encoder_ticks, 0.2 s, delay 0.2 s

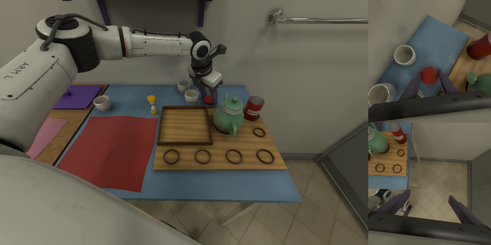R joints 126 77 -96 118 105 -98 26, 395 -338 959, 24 7 -97, 30 -95 0, 128. L joints 99 27 -106 74 94 -60 21, 643 131 800, 33 -17 -93, -44 -90 0, 54. Torso joints 220. Base. Camera 142 32 1188, 62 27 -74, 41 -91 0
3477,2923,956,3390,3240,928,2340,128,3177,2360,838,2887,3116,1363,2283,54,220,0,0,2048

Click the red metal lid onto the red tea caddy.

3477,2923,956,3390,3240,928,2340,128,3167,2277,864,2776,3135,1335,2253,46,220,0,0,2048
